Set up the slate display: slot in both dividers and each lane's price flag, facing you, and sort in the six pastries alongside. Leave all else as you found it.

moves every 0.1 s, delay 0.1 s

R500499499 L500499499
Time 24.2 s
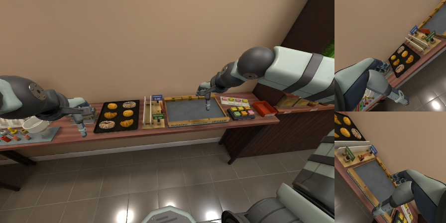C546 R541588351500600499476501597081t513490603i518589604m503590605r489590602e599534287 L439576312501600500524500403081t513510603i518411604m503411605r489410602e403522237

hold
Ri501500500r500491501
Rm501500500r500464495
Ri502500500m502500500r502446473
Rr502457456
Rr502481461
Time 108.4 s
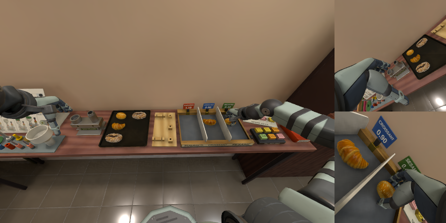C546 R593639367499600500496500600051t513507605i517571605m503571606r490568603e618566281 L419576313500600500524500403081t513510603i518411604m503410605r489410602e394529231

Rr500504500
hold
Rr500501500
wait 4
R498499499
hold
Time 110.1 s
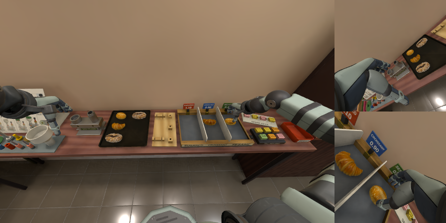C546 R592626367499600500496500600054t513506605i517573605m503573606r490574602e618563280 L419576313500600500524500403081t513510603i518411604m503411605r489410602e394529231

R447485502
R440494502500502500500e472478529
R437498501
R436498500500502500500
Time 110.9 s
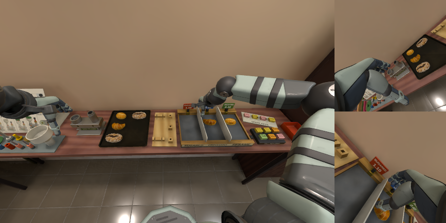C546 R541618368500600499502501600059t513503605i517575605m503575606r489576602e585543304 L419576313500600500524500403081t513510603i518411604m503411605r489410602e394529230

R441498501
R446499501500501500500
R458498500500501501500
R472498500500501501500
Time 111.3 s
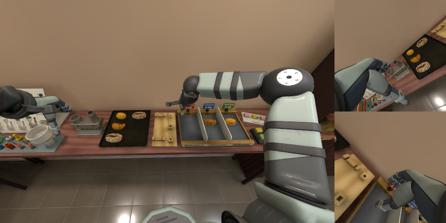C546 R517618368501600499504501600059t513503605i517575605m503575606r489576602e564541310 L419576313500600500524500403081t513510603i518411604m503410605r489410602e395529230

R487499500
hold
hold
hold
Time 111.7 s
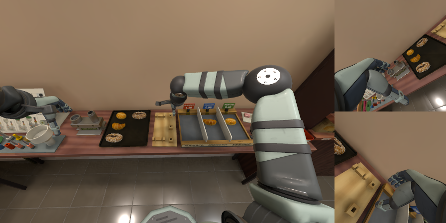C546 R512618369500600499505501600059t513503605i517575605m503575606r489576602e561541311 L419576313500600500524500403081t513510603i518411604m503411605r489410602e395529230

hold
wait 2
R502499499
hold
hold
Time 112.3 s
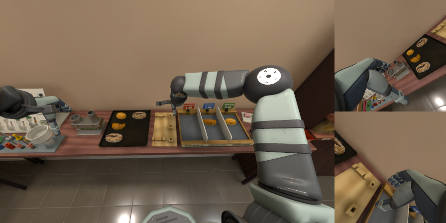C546 R512618369500600499505501600059t513503605i517575605m503575606r489576602e561541310 L419576313500600500524500403081t513510603i518411604m503411605r489410602e394529230

hold
B501504502
B503515507
B506530515
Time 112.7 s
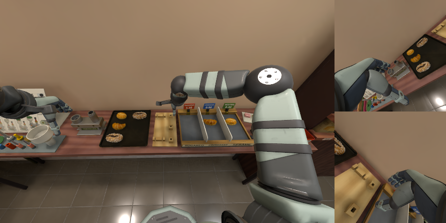C546 R512618369500600499505501600059t513503605i517575605m503575606r489576602e561541310 L419575313500600500524500403081t513510603i518411604m503411605r489410602e394529231

R496499499 B508544521
B509551524
B509551525
B508545522
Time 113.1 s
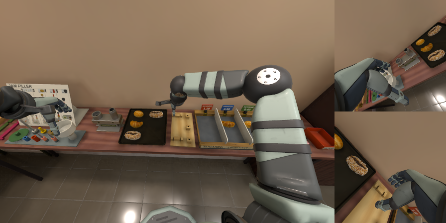C546 R512618369500600499505501600059t513503605i517575605m503575606r489576602e565541310 L419576313500600500524500403081t513510603i518411604m503410605r489410602e398530231

B506533516
B503517508
hold
hold
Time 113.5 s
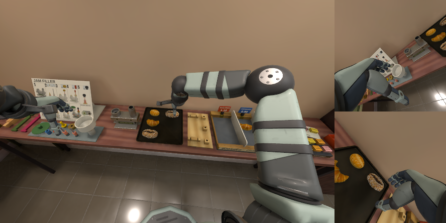C546 R513618369501600499505501600059t513503605i517575605m503575606r489576602e564541311 L420576313500600500524500403081t513510603i518411604m503411605r489410602e397529231

hold
hold
hold
hold
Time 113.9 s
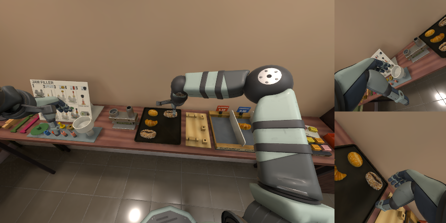C546 R512618369500600499505501600059t513503605i517575605m503575606r489576602e561541310 L419576313500600500524500403081t513510603i518411604m503411605r489410602e394529230

hold
hold
R501502504
R501506510
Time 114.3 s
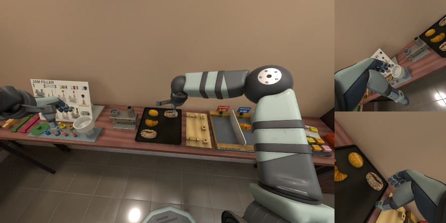C546 R512618369500600499505501600059t513503605i517575605m503575606r489576602e561541310 L419576313500600500524500403081t513510603i518411604m503411605r489410602e394529230

R501511517
R501514521
R501512519501500500500
R501508513
